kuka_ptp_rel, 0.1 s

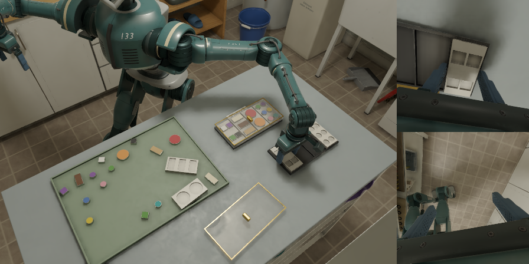R joints 50 83 -23 125 -77 115 -137, 310 -367 170, 0 0 -100, 0 -100 0, 110. L joints 94 123 -96 86 88 -87 25, 128 697 27, 0 0 -100, 88 -48 0, 62. Torso joints 339. Base. Camera 812 702 958, -54 -28 -79, -47 88 0

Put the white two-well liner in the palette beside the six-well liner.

R: PTP_REL {A1 0.06, A2 -0.03, A3 0.02, A4 -0.03, A5 0.03, A6 0.08, A7 0.01}
L: PTP_REL {A1 0.16, A2 0.04, A3 0.66, A4 0.08, A5 -0.15, A6 -0.79, A7 0.02}
L: GRIP(70.6)
